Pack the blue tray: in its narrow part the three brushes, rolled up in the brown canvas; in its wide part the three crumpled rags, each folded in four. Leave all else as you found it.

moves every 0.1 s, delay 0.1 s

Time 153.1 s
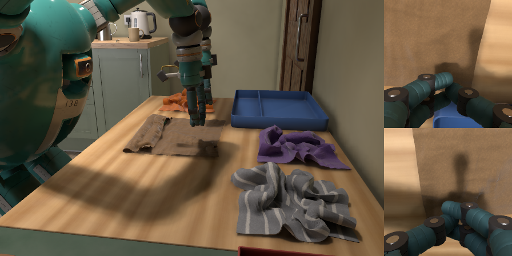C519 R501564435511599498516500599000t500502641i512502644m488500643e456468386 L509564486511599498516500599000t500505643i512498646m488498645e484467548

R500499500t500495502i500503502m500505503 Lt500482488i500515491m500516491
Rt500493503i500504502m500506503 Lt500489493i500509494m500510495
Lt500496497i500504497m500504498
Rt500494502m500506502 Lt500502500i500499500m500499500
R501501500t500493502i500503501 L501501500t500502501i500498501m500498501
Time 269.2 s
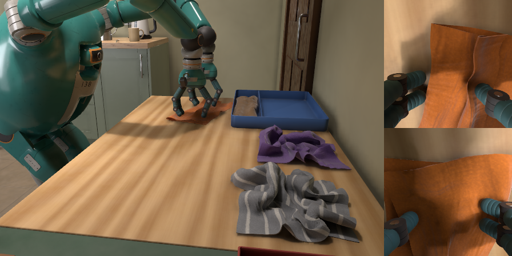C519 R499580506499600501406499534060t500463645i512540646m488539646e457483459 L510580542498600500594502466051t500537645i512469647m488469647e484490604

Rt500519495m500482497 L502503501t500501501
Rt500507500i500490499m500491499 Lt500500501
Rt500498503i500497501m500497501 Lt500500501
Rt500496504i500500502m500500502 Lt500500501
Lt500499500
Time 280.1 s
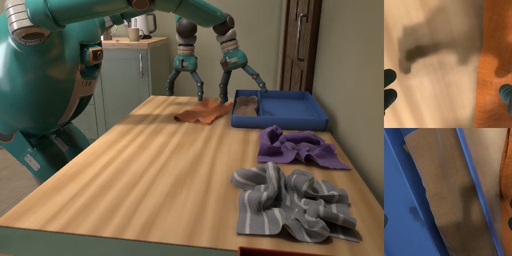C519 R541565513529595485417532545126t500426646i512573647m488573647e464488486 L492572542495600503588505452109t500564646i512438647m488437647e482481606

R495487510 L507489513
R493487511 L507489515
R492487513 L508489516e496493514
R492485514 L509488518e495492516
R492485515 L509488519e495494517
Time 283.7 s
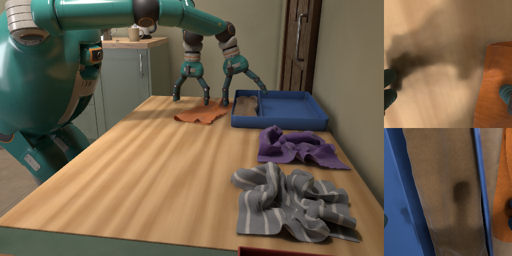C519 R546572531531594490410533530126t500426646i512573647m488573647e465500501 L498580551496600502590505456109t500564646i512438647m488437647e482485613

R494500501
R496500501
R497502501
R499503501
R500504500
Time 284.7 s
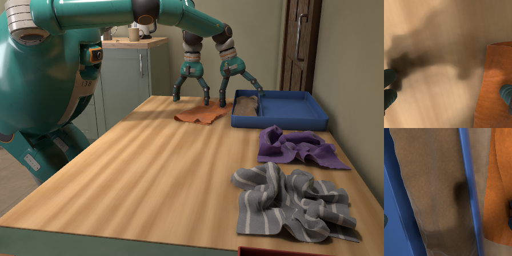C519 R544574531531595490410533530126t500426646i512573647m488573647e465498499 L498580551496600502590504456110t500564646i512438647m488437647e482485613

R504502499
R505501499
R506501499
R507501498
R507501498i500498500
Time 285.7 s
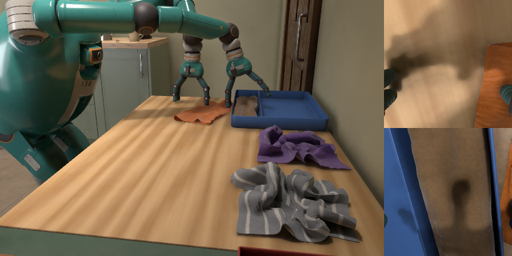C519 R549574529530595490410532530126t500426646i512574646m488575646e464506505 L498580551496600502590504456110t500565645i512438647m488437647e482485613

Ri500497501m500497501 Lt500499500
hold
Rm500497501 Lt500499501
Rm500497501
R501498500m500497501 L500497500t500498501
R501494500m500497501 L500493500
R502490500 L500490500
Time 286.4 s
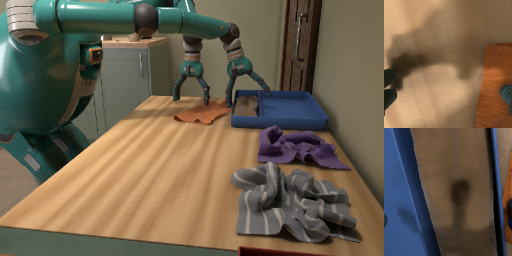C519 R549573529531595490410532530126t500426646i512572647m488572647e464507506 L498579551495600502590505456109t500564646i512438647m488437647e482485613

R500488500t500503500i500498500m500498500 L500489500500499500500t500498500i500502500m500502500
R498485497t500504502i500497501m500498501 L501488499500493499500t500495501
R496482494t500502500i500499500m500499500 L501487498500486499500t500498500i500501500m500501500e497489498
R493477489t500504501i500497501m500498501 L501486497500483499500
R489475485t500515503i500489502m500489502e499464472 L502484495500483499500t500491501i500507501m500507501
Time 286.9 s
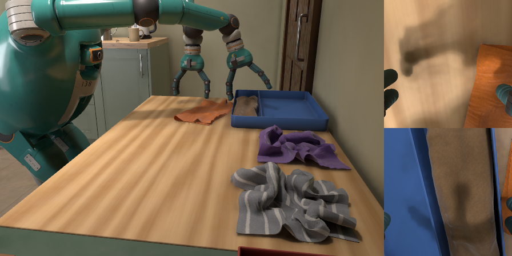C519 R549566528531594490410533530123t500429647i512569647m488569648e465500501 L498573550496600502595504469104t500560646i512439647m488439647e481481614

R486474481t500503499i500497499m500498499 L504483493500483499500t500500499i500501500m500501500
R484475479500500501500t500500498i500499498m500500498 L504484492500483499500t500499499i500503499m500503499
R484479478t500497497i500501498m500501498 L504485492500483499500t500500499i500502499m500502499
R484482479t500501499i500498499m500498499 L505485491500483499500t500498500i500503500m500503500
R483487480t500503500m500496500 L506486490500482499500t500497500i500505500m500505500e497490491
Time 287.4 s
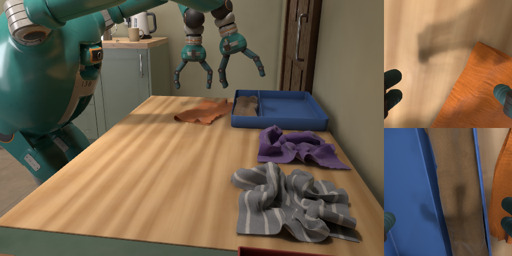C519 R541553517531594490410533530112t500435646i512563647m488565647e463482485 L500564547498600501600502500096t500557645i512444647m488443647e480476612

R483490480t500508501i500493501m500494501 L506487490500482499500t500497500e497490489
R483491480500499502500t500502500i500498500m500498500 L505490490500483499500t500497500i500504500m500504500
R483492480t500504501i500495501m500496501 L505493490500483499500t500497500i500505500m500505500
R482492480501499503500t500515501i500487501m500488501e489487478 L505495490500484499500t500497500
R481493479501499503500t500502499i500498499m500497499 L504497490500485499500t500497500i500505500m500505500
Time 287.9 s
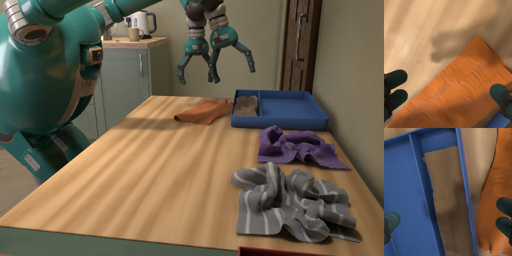C519 R531547506530595490410531529100t500441647i512557647m488559648e457473471 L503558541499600500595501533086t500553645i512451647m488450647e479473607

R480493479501498504500t500497499i500501499m500502499 L505497490500485499500t500497500i500504500m500505500
R479493479501498505500t500502500i500496500m500498500 L505497489500485500500t500497500i500505500m500505500
R478494478501498505500t500498500i500499500m500500499 L505498488500485500500t500496500m500504500e499498486
R478495477501498505500t500506500i500494500m500494500 L505498488500486500500t500496500i500504500m500505500e499498484
R477495477501498506500t500500499i500502500m500500499 L505498487500486500500t500496500e499500486
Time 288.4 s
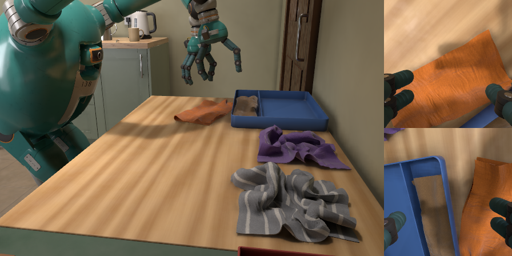C519 R520544495523597493407524526090t500445647i512551647m488554647e450468457 L506557535500600500582500557075t500548645i512457647m488456647e478472600

R476496477501498506500t500502499i500501500m500498500 L505499487500485500500t500496500i500504500m500504500e499501486
R475496477501497507500t500501500i500498500m500498500 L505499487500485500500t500496500
R475496476502497507500t500501500i500498500 L505498486500485500500t500495500i500504500m500504500
R473497475502497507500t500504500i500497500m500497500e482499478 L505499486500485500500t500495500m500503500
R473498475501496508500t500512500i500492500m500491500e481498480 L506499485499485499500t500495500i500504500m500504500
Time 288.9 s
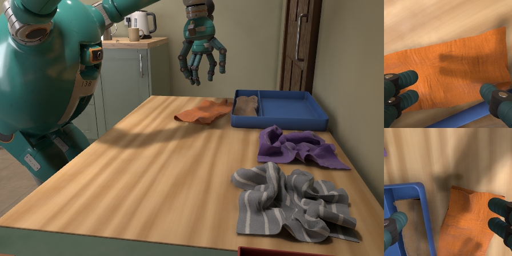C519 R506542483512599497403512522085t500448646i512550647m488551647e441466444 L508556528499600501563500578063t500542645i512461647m488462647e478473592

R472498475501496508500t500501500i500499500m500499500e481500480 L506499485499486499500t500485498i500512498m500512498
R473499476502497508500t500508500i500493500m500493500e481502480 L505500485500486500500t500498500i500502500m500502500
R482500484t500496500i500502500m500502500 L503501490500491500500t500501500
R493501494500499502500
R499500500
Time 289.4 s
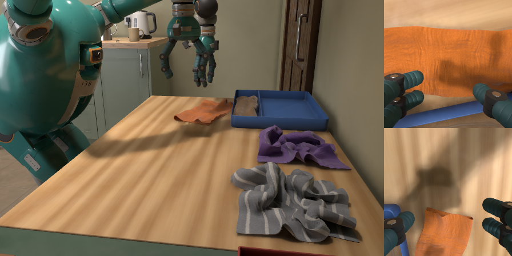C519 R494541472501600500402501517074t500454646i512545647m488545647e432466434 L511556521500600500545500590053t500536645i512466647m488466647e477475585

L500499501500500500500
Lm500499500
L500501500
L501511500
L502523500499499500500
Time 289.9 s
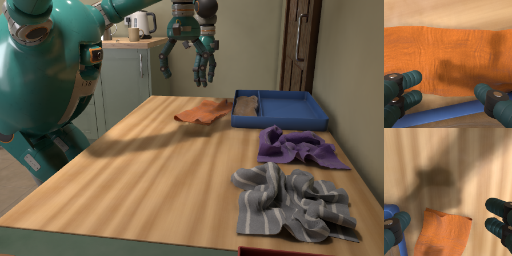C519 R494541472500600500401500517079t500451646i512547647m488547647e432466434 L511556522500600500544500590054t500536645i512465647m488465647e477475585

L502527499e505515497
L501526499499500501500e504514496
L501523499e502511496
L501522500
L501519500499499500500
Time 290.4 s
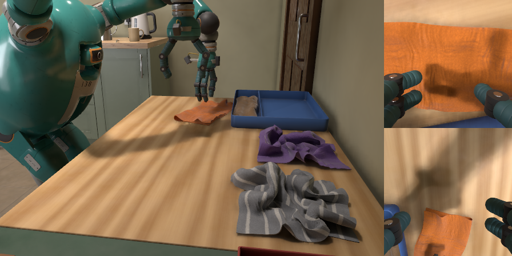C519 R494541472500600500401500517079t500451646i512547647m488547647e432467434 L512570521499600499544502590055t500536645i512465647m488465647e479482583

L501516500
L500514500
L500512500
L500510501
L500509500
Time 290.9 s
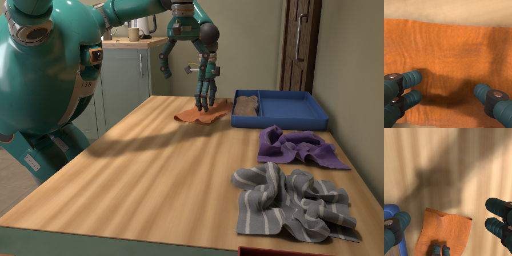C519 R494541472500600500401500517079t500451646i512547647m488547647e432467434 L512578521499600498543502590055t500536645i512465647m488465647e481487582

L500508500
L500506500t500497500i500503500m500503500
L500503499t500495500i500504500m500504500
L499502498t500486497i500511498m500511498
L499502497t500474492i500521495m500521495
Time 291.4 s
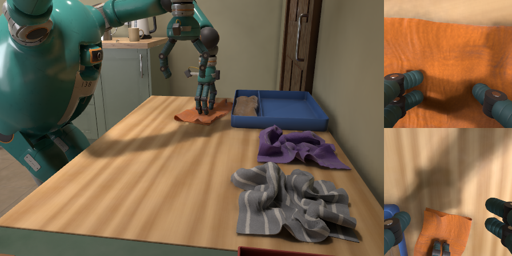C519 R494541472500600500401500517079t500451646i512547647m488547647e432467434 L512580521499600498543503590049t500533645i512467647m488467647e481489582

L498502497t500468487i500527492m500527492
L498501497t500476491i500522494m500521494
L498500497t500490499i500511498m500511498
L499499497t500500504i500503501m500504501
L499499497t500503504i500501501m500502501
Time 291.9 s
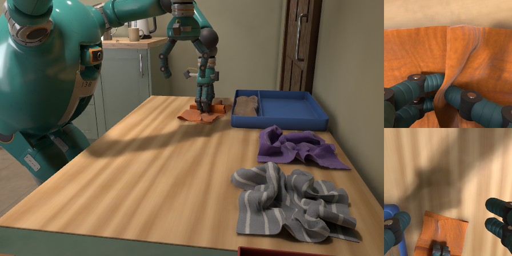C519 R494541472500600500401500517079t500451646i512547647m488547647e432467434 L511581519499600498543502590000t500505638i512490642m488489642e481490581

L498500496t500506504i500499501m500500501e498498496
L498501496t500508505i500496503m500497502e498499497
L498500497t500510505i500493504m500494503e499499496
L499501497t500505503i500496502m500497502
L498501497499500501500t500498500i500501500m500501500
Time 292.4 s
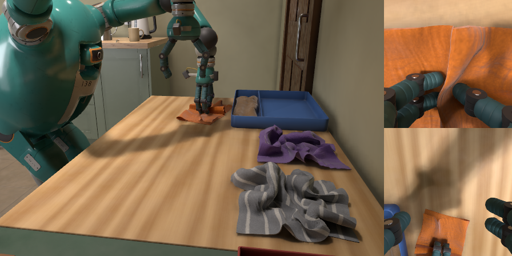C519 R494541472500600500401500517079t500451646i512547647m488548647e432466434 L510581518499600498543502590010t500514644i512487645m488487645e480489579

L498501497t500491497i500506498m500506498
L499501497501500500500t500481491i500514494m500514494
L499500497503500498500t500476486i500519491m500520491
Lt500481490i500515494m500516494
Lt500485492i500512495m500513495
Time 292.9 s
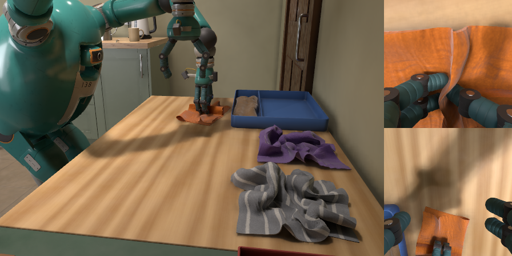C519 R494541472500600500401500517079t500451646i512547647m488548647e432467434 L509581516500600500543500590000t500506641i512493643m488492644e479489577

L500499500t500487494i500511496m500511496
Lt500479488i500517492m500518492
Lt500477486i500519491m500520490
Lt500477485i500520490
Lt500476485
Lm500521490
hold
Lm500521489
Lt500476484i500520489
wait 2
L500495501
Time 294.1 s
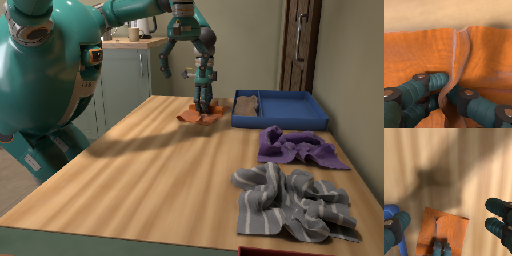C519 R494541472500600500401500517079t500451646i512547647m488548647e432467434 L509580516500600500543500590000t500505642i512493644m488493645e479489577

L499489501501501500500
L499485501
L499486501
L500485502
L500484502e498489503
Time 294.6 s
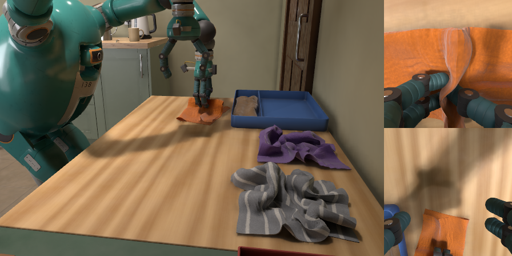C519 R494541472500600500401500517079t500451646i512547647m488548647e432467434 L509574517500600500544500590000t500505642i512493644m488493645e479486578

L500483502e497487503
L500483502500501500500
L501482502500505499500
L501481503500509498500
L502478504500510497500
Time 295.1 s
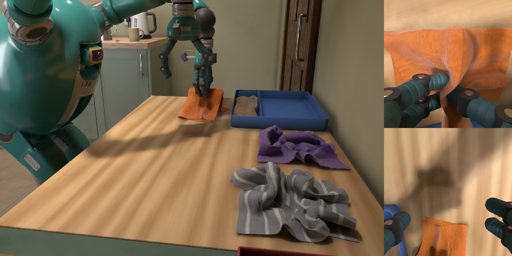C519 R494541472500600500401500517079t500451646i512547647m488548647e432466434 L509565518501600500548499588000t500505642i512493644m488493645e478480580

L503476505500510497500
L504477506500510497500e496484509
L504478506500511497500
L505481506500511496500
L505485506500510496500
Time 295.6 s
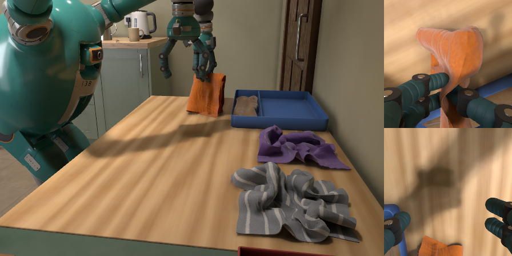C519 R494541472500600500401500517079t500451646i512547647m488548647e432466434 L511553521507600499564496577000t500505642i512493644m488493645e476472585

L505488506502511495500
L504491506504513494500
L505491506504514493500
L506492506504514492500e495489504
L506493506504513492500e495490504
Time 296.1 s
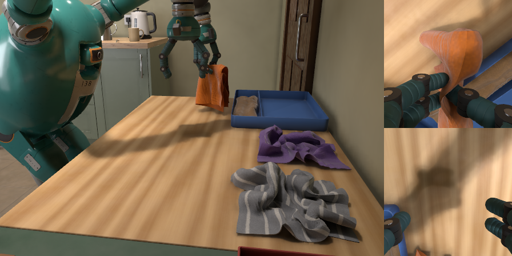C519 R494541472500600500401500517079t500451646i512547647m488548647e432466434 L514547524518598501579485559000t500505642i512493644m488493645e475468589

L506493505504513492500e496492505
L507493506504514493500e497493506
L508493506504514493500e496491507
L508494506504513492500
L508495506504513492500
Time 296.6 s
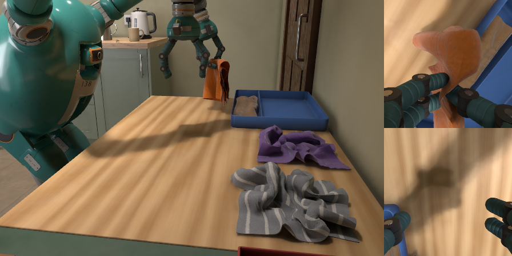C519 R494541472500600500401500517079t500451646i512547647m488548647e432466434 L518543527532595501588469536000t500505642i512493644m488493645e473463592

L508495507503514493500
L509496507503514493500
L509497507504514492500
L510497506504513492500
L510497507504513493500e498496509
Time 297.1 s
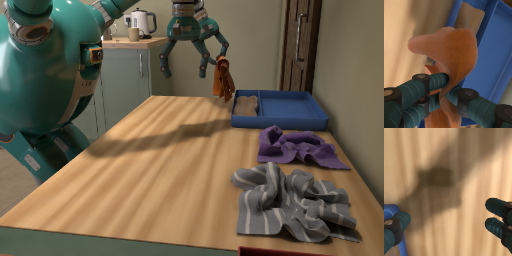C519 R494541472500600500401500517079t500451646i512547647m488548647e432466434 L523541531545589498589455511000t500505642i512493644m488493645e472461597

L511498507504514493500e498496510
L511499507504514492500
L510499507503513493500e502503514
L506500505502508496500e503505511
hold
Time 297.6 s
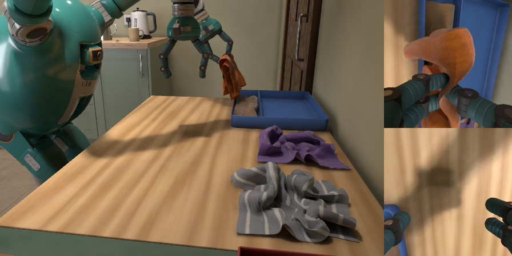C519 R494541472500600500401500517079t500451646i512547647m488548647e432466434 L529540534555583491582444487000t500505642i512493644m488493645e472460602

hold
hold
hold
hold
hold
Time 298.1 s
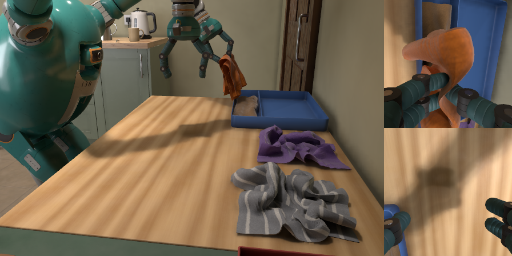C519 R494541472500600500401500517079t500451646i512547647m488548647e432467434 L529540534555583491582444486000t500505642i512493644m488493645e472461604

hold
hold
hold
hold
hold
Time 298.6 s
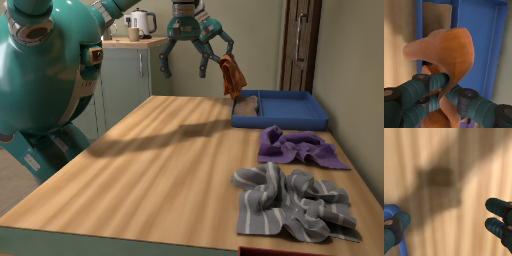C519 R494541472500600500401500517079t500451646i512547647m488548647e432467434 L529540534555583491582444486000t500505642i512493644m488493645e472461604

L509498507500500497500
L518497514499500494500
L521497517498500493500
L521496517499500493500
L521496517499500493500e504510518
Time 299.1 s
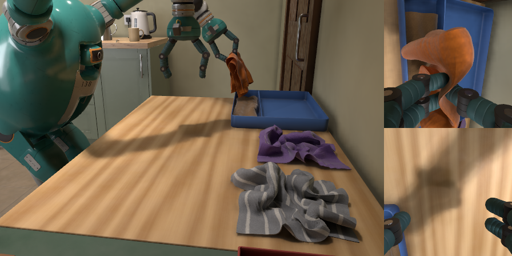C519 R494541472500600500401500517079t500451646i512547647m488548647e432467434 L536539540562578489577437487000t500505642i512493644m488493645e473461607

L521496517499500493500e504511519
L521496517499500494500
L521495516499500493500
L521497517499500493500
L521497517499500493500
